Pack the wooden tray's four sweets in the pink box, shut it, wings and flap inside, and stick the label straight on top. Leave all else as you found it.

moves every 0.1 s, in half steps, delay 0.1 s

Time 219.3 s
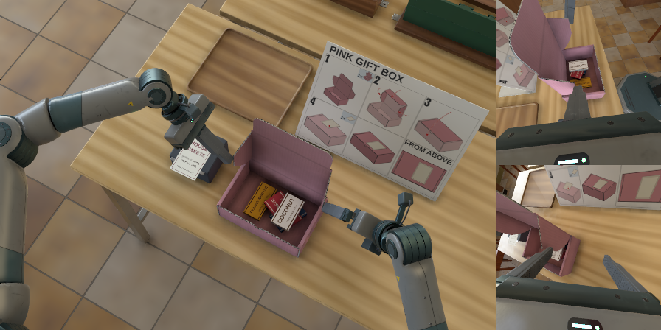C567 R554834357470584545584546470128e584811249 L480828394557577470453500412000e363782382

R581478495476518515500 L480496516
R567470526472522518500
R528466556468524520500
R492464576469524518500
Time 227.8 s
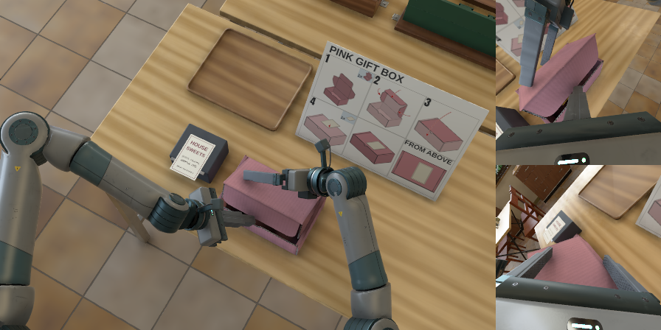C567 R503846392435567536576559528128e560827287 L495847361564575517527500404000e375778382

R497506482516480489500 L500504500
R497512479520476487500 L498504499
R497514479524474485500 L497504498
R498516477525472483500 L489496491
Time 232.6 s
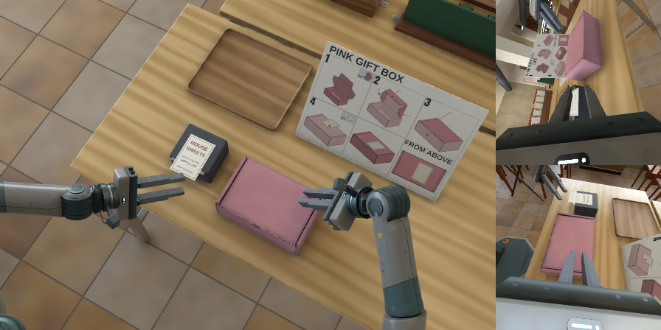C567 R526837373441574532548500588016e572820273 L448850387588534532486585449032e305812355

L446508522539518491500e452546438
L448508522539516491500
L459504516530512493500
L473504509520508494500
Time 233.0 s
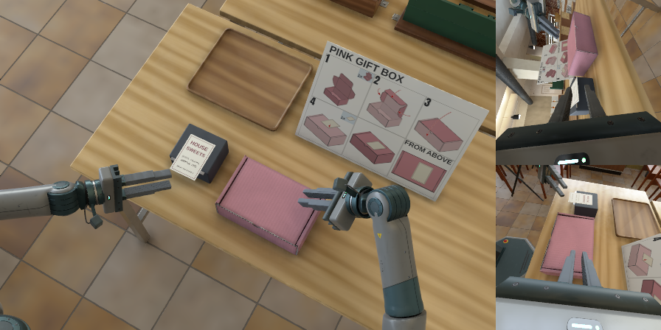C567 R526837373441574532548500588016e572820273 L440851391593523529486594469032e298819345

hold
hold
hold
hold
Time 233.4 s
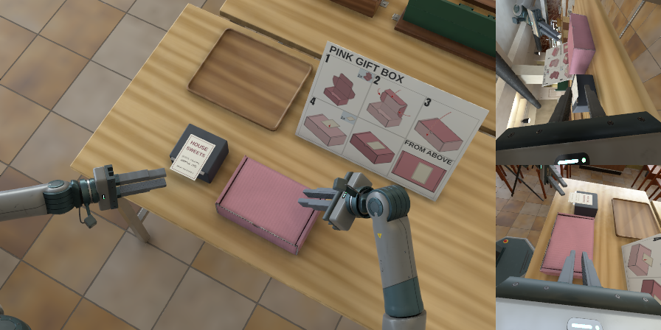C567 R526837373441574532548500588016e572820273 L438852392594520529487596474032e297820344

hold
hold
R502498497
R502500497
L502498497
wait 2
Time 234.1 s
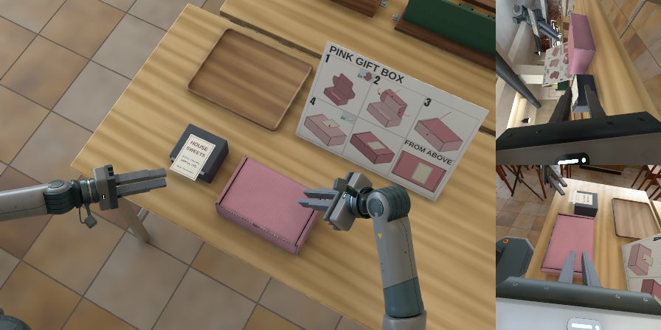C567 R526837373441574532548500588016e572820273 L438852392594520529487596473032e297820344

hold
L521496504
L543496511
L556494517e548522540
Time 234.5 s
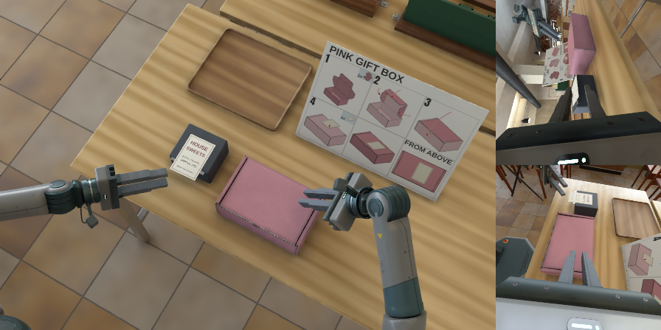C567 R526837373441574532548500588016e572820273 L440851392594520529487596473032e297820344

L556496517e547524537
L548498514e543524530
L540498509e537522524
L526496504502500501500e525512516
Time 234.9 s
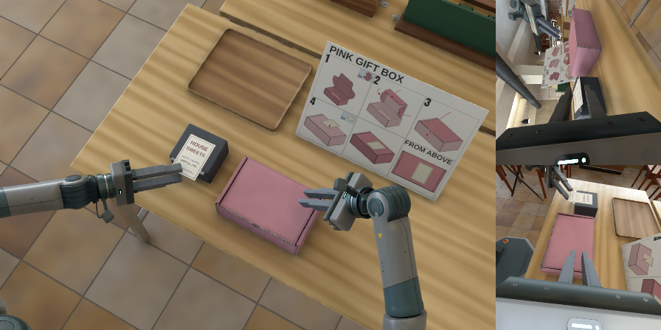C567 R526837373441574532548500588016e572820273 L449851395594520529487596473032e305824350

Le513508509
hold
hold
hold
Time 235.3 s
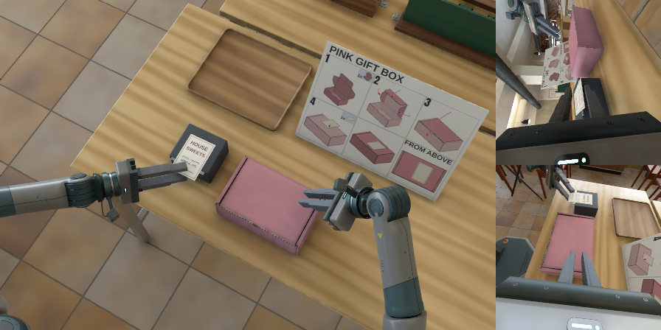C567 R526837373441574532548500588016e572820273 L451851396594521529487596474032e308826352

hold
L499498497500500500468
hold
hold
hold
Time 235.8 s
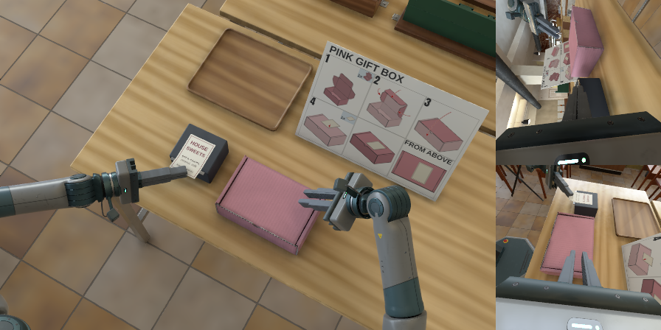C567 R526837373441574532548500588016e572820273 L451851396594521529487596474000e307826352

L498488496497500501500
L493466496493500503500e495464511
L489438495488500507500e490440515
L485416493486500507500e488418519
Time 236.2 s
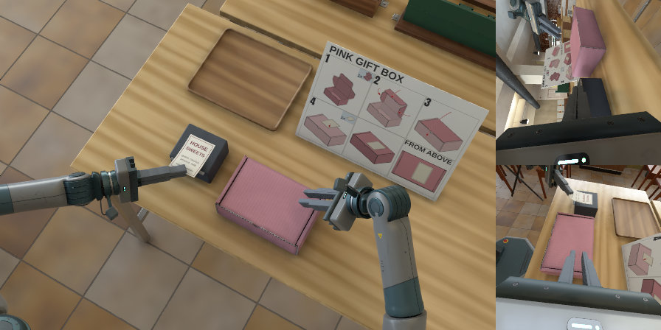C567 R526837373441574532548500588016e572820273 L451846396593523528486595471000e307821353

L495406490485500509500e492412523
L511404486483502508500e511422531
L540412478482502510500e539446544
L573428468478502512500e567472559
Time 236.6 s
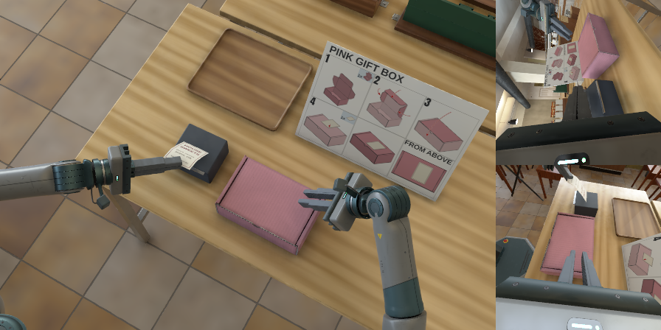C567 R526837373441574532548500588016e572820273 L452831394592530525481590462000e307808357

L600446459475502513500e600486573
L613462456474502514500
L621474456474502514500
L623484455475502513500
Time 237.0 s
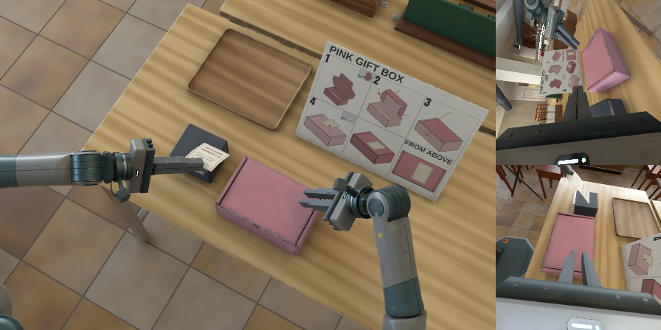C567 R526837373441574532548500588016e572820273 L467824389590539520474583451000e320807366

L623492455479502510500e640500559
L623496455482502510500e644498549
L622498457485502509500e638496541
L618502459485502509500e637500531
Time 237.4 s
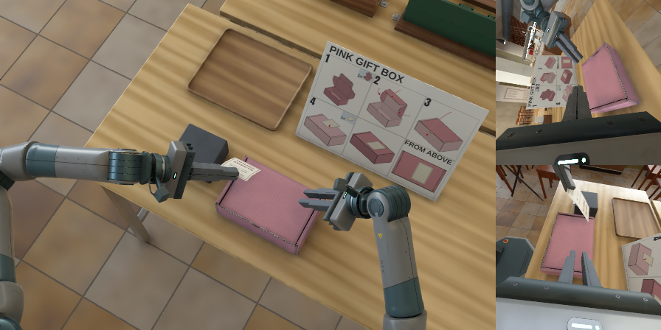C567 R526837373441574532548500588016e572820273 L491823381587548512467573440000e349806379

L604506464486500507500e622500521
L580512471490500505500
L553512480493500503500
hold
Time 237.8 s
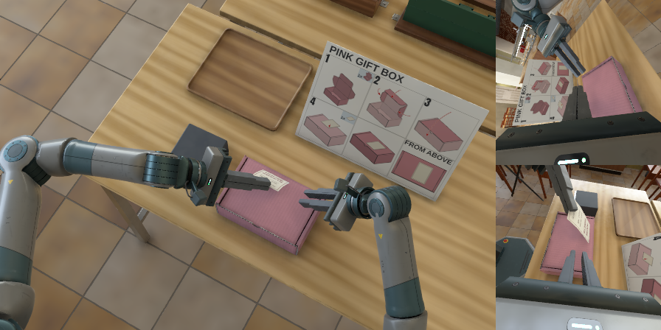C567 R527838373441574532548500588016e573820273 L506825376585552508464568435000e364806381

hold
hold
L498498499
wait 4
L496498500
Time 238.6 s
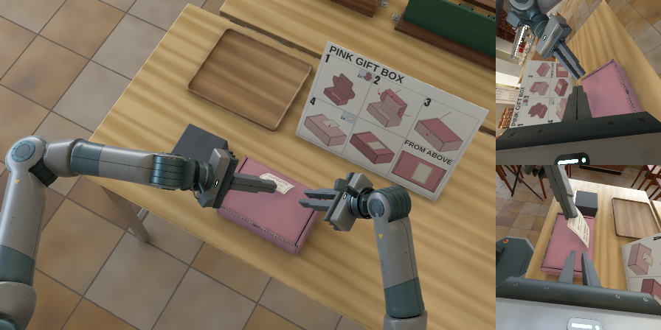C567 R527837373441574532548500588016e573820273 L508825375585553508464567435000e368807382

hold
hold
hold
hold
L498510499
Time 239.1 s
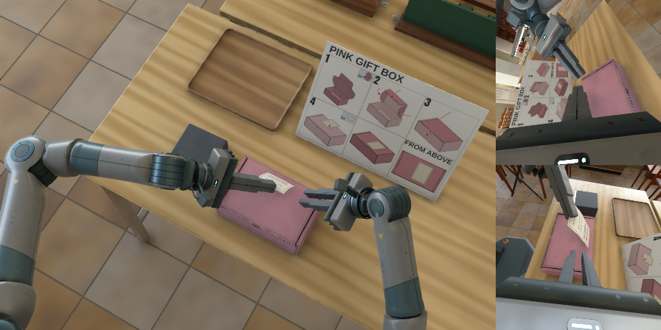C567 R526837373441574532548500588016e573820273 L508825375585552508464567435000e368807382

L498524499
L495536492
R496498500 L490540482
R482506510 L485542471
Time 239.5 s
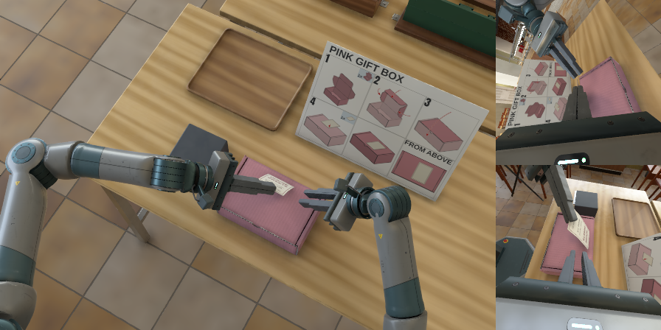C567 R526837373441574532548500588016e573820273 L507830375585553508464567435000e368809381

R464514520 L481544467
R440526535 L481548467
R424534544 L483550470
R424538544 L488550478e488536490
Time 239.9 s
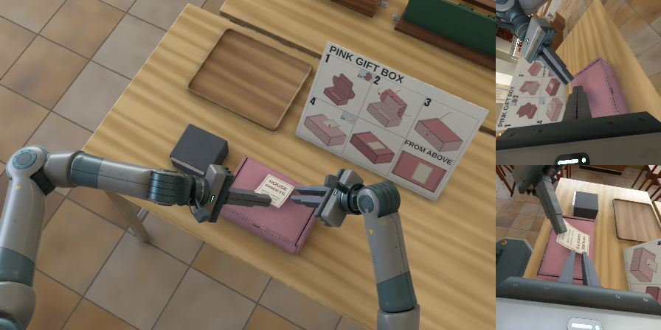C567 R520840377441574532548500588016e570821276 L505838370585552508464567435000e365816380

R433538538 L491546485e489530491
R452534526 L495530490e496514495
R469532516 Le497508498
R484526506
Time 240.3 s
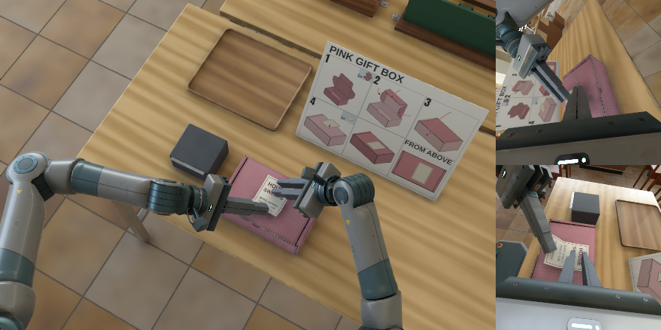C567 R510847383441574531548501588016e565825282 L503845368585552508465567435000e364821378

R493518500
R498510499
hold
R498510499
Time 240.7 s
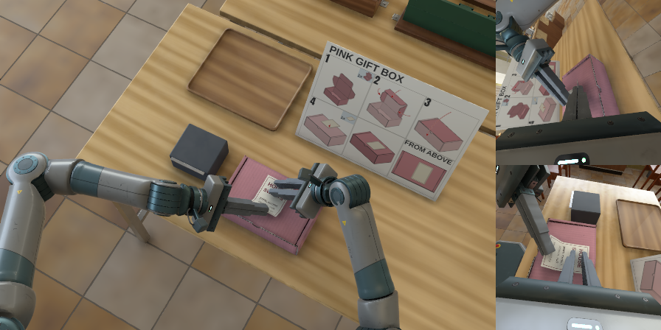C567 R508849384441574532548500588016e564826283 L503845368585552508465567435000e364821378

hold
hold
L498498496500500500520
hold
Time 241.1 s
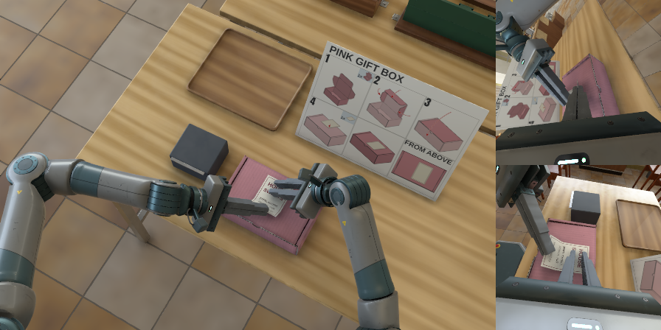C567 R508849384441574532548500588016e564827283 L503845368585552508465567435001e364821378

L498498499
hold
L491494499
L473482497
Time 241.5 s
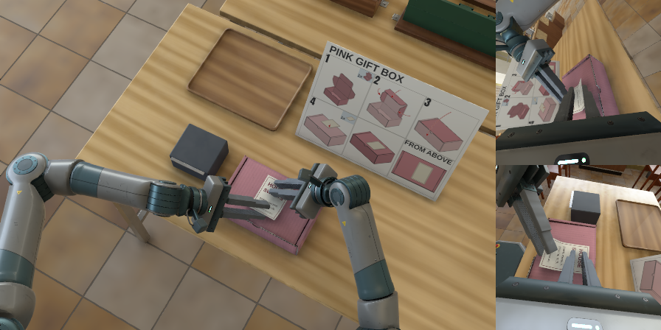C567 R508849384441574532548500588016e563827283 L503845367585552508465567435020e363821378

L450470501
L425462509
L407456519
L395454530
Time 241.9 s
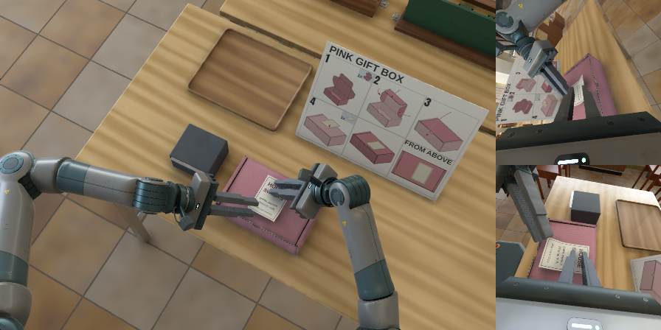C567 R508849384441574532548500588016e564827283 L492840369585552508465567435020e352817377

R497502498e492508505 L389452536e381440479
R495490497 L388454538
R489482484 L397458534
R478474460 L417466525
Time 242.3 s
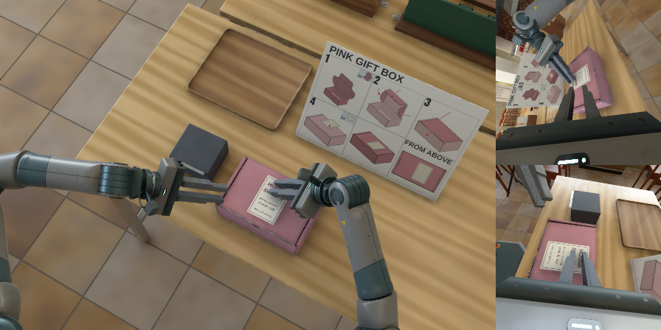C567 R508849384441574532548500588016e563827283 L476833374585552508465567435020e337809374

R469480440 L445476515
R467496434 L472486506
R472510444
R484518466
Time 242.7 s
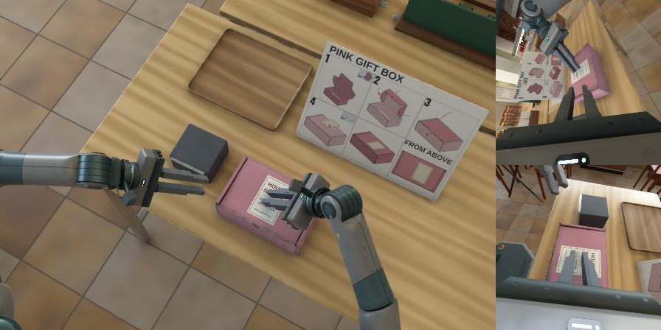C567 R503847375442574532548500588016e566828278 L466829377585552508465567435020e325804370

R493520486
R498516496
R499512497
hold
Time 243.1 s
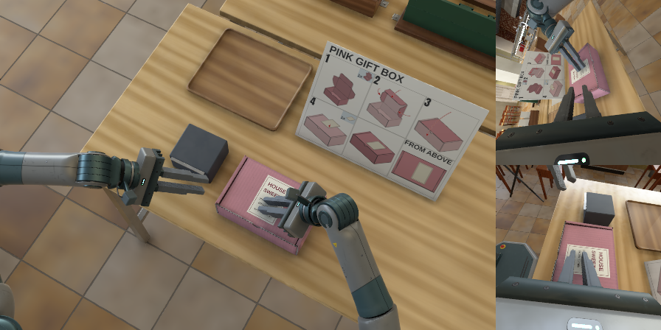C567 R502850372441574532548500588016e567831275 L466829378585552508465567435020e325804370

R503496495
R507476493
R522452488
R541430481
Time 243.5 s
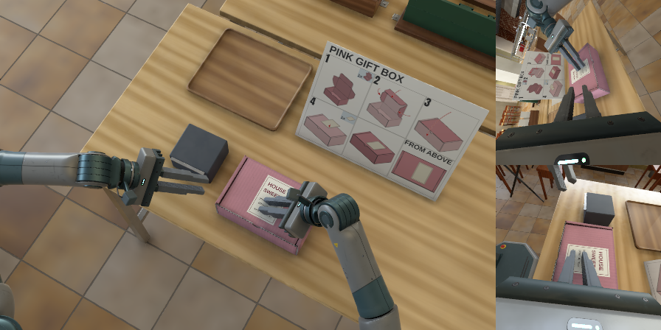C567 R502848372441574532548500588016e567830275 L466829378585552508465567435020e325804370

R562424473
R578428467
R586432465
R589434464
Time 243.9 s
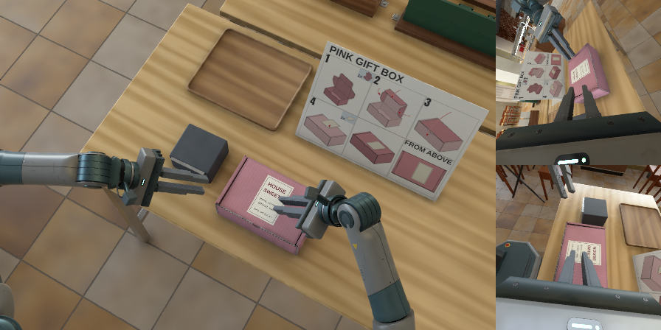C567 R513836368441574532548500588016e571823272 L466829377585552508465567435020e325804370

R578442467
R562452473
R540470483
R521484490
